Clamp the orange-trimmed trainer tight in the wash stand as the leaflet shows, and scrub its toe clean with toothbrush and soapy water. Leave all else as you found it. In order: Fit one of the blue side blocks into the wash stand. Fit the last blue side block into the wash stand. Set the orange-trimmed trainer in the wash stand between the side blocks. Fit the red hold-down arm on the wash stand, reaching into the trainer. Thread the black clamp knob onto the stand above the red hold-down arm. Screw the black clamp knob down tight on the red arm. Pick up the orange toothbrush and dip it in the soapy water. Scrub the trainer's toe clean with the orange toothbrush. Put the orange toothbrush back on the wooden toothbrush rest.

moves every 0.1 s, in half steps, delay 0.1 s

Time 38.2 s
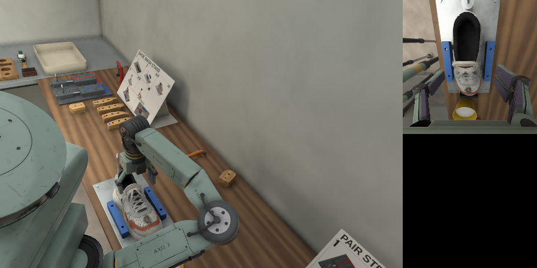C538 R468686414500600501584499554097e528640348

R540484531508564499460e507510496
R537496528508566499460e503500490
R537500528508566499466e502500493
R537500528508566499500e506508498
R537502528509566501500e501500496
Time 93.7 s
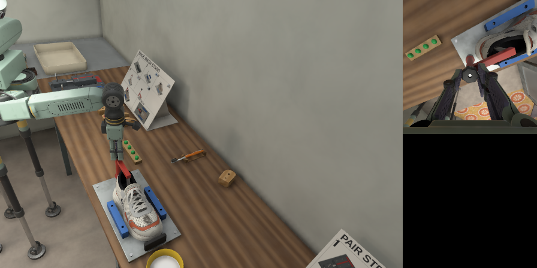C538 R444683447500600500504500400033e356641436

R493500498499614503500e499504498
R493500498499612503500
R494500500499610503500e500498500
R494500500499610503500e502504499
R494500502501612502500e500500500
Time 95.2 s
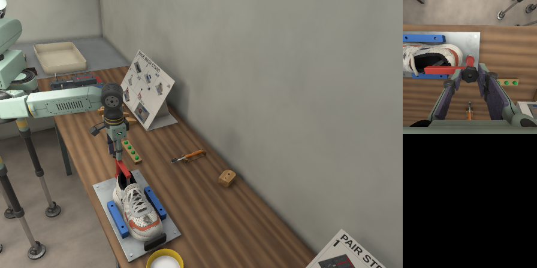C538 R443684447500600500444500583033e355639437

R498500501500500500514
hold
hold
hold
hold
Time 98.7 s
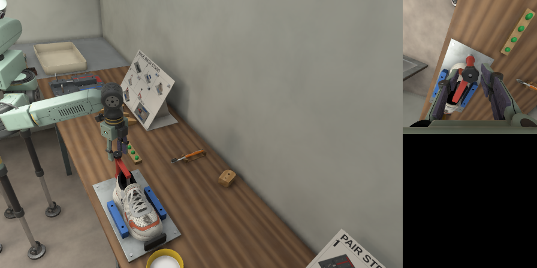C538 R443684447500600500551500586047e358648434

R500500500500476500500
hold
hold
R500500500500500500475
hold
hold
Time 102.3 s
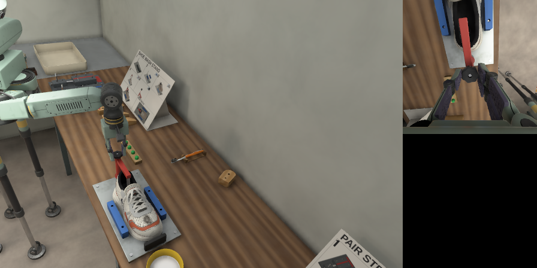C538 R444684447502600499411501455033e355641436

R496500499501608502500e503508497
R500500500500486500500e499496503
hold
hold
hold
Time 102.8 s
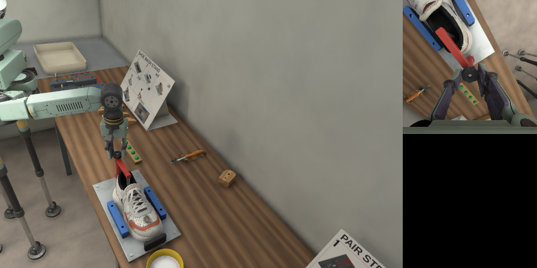C538 R444684447501600500400501499033e355641436

hold
R501500502500516500500
R501500502500536500500e501506497
R501500502500548500500e502516493
R501500502502548499500
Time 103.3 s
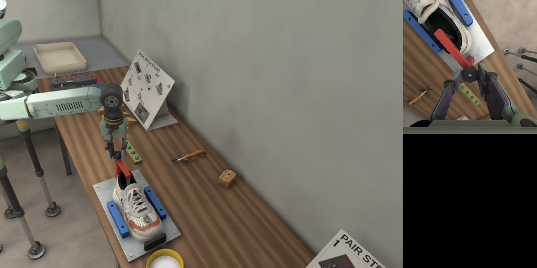C538 R444684447501600499400501510033e355641436

R501500502502532499500
hold
R501500502500508500500
hold
hold
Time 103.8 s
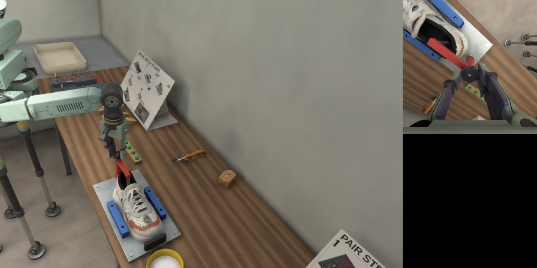C538 R444684447501600499404501529033e356642436

R501500502501506497517
hold
hold
hold
hold
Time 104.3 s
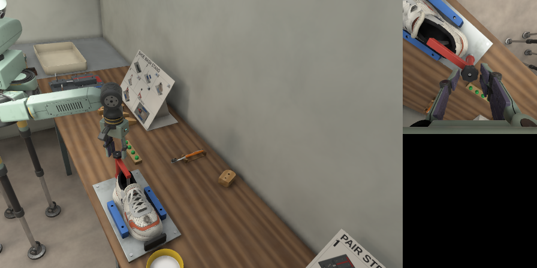C538 R444684447502600500405502531048e355642436

hold
hold
hold
R500486500
R500470500
R500462500
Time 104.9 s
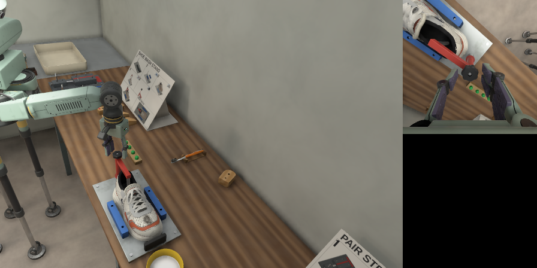C538 R444683447502600500405502532051e355641436

R500462500e515496506
R500470500e511504502
R500480500
R499490498
R500496500
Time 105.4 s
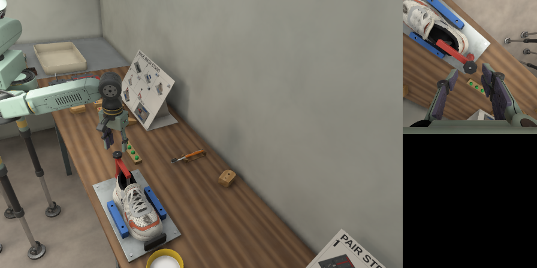C538 R444674447502600500405502532051e357640437

hold
hold
Re505510496
Re512524492
Re513534489
Re514528493
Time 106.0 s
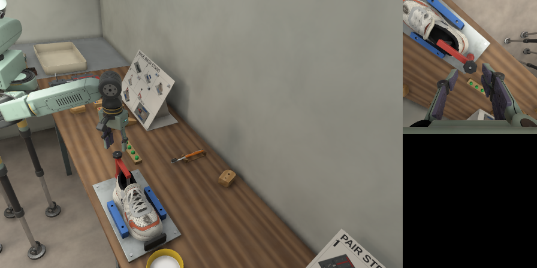C538 R444674447502600500405502532050e358642437

hold
hold
hold
B501499500
B504495500
B508489499
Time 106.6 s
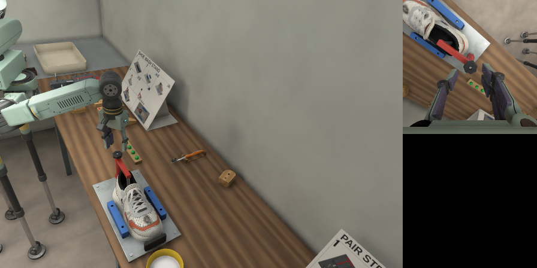C538 R444674447502600500405502532051e360646436

B514482498
B519475498
B524469498
B526465497
B528463496
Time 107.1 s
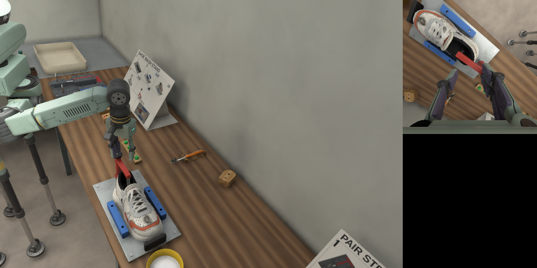C538 R454674434502600500405502533051e368646425

B531460496
B531460497
B531460497
B529462497
B526466497
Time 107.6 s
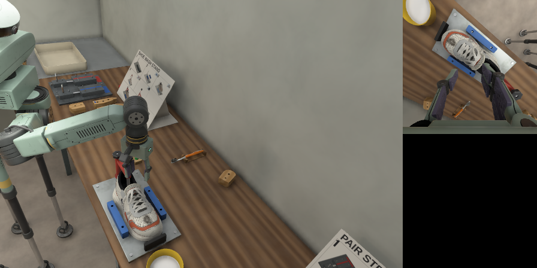C538 R471674411502600500406502534051e385646404

B523470497
B519475498
B515481498
B510488499
hold
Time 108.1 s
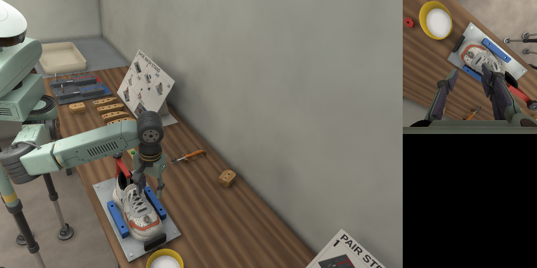C538 R481674397501600500406501535051e397646389

hold
hold
hold
hold
hold
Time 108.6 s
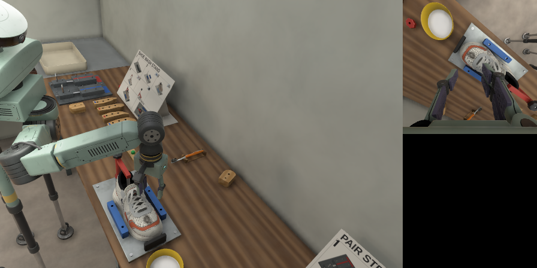C538 R482674396502600500406502535051e398646388

hold
R506506517501486502483
R513512538503472503500
R521520562504454505500e532500512
R527524579504442507500e541492522
R528526588505434509500e551500525
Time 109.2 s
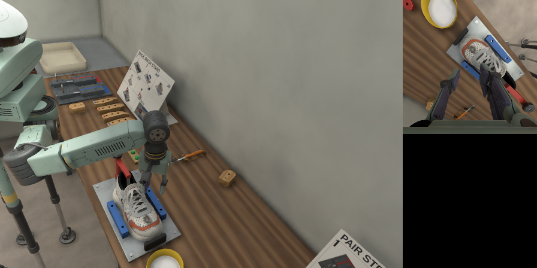C538 R485676403499600502401499516039e401646389

R530528589507432508500
R530530589507432508500
R531530591507432508500e557500537
R530528587504436507500e557496542
R528526588506434506500e562510544
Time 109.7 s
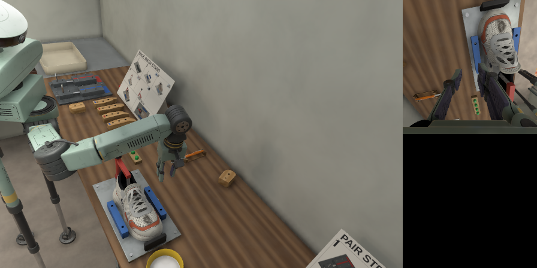C538 R492683425490599504409493460033e417648397

R529528590507432508500e562508551
R530528587507434508500e557498556
R530526587506434506500
R530528587506434506500
R530530589506434506500e556510570
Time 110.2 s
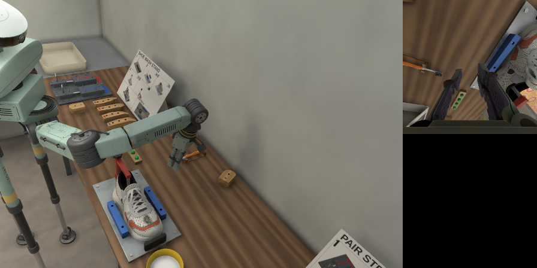C538 R501691451481598500456491411034e434649411

R530528587506434506500e549500576
R530526587506434506500e549508581
R530528589506432506500e546516584
R530530587506434506500e539506588
R529526585504438505500e534506592
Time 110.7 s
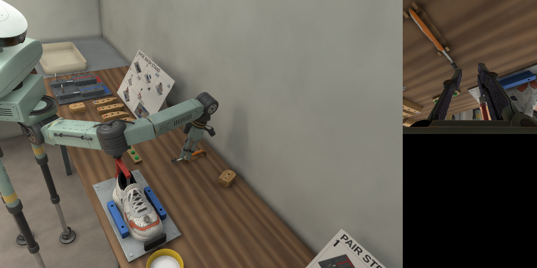C538 R509699475476597492517496402033e448652433

R528524581503450503500e528514588
R525526572503468503500
R519520550503484501500
R514514535
R506506517
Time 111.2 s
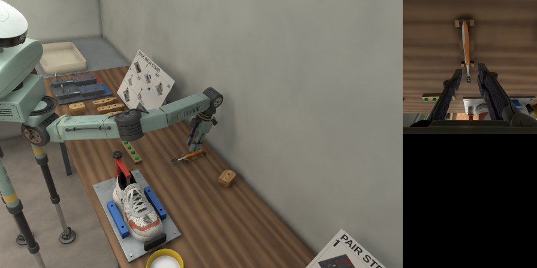C538 R516706495476596485554501416033e455656455

hold
hold
hold
R500518500500498500496
R500536500
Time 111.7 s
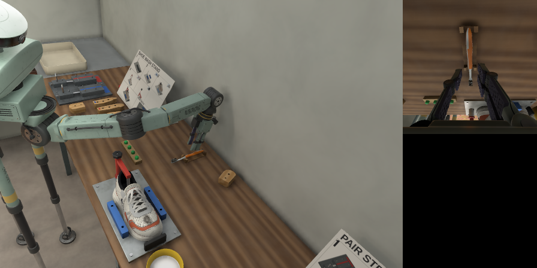C538 R517707497476596485554500416034e456657457

R502548499499496498500
R502546499
R499538498
R499530498
R500526500
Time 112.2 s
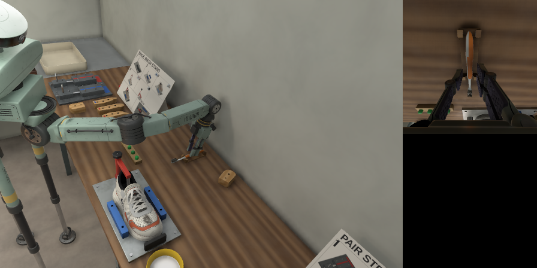C538 R517717497478596484556500417029e457661455

R501520502
R500512500
hold
R500500500
R501500502500500500471
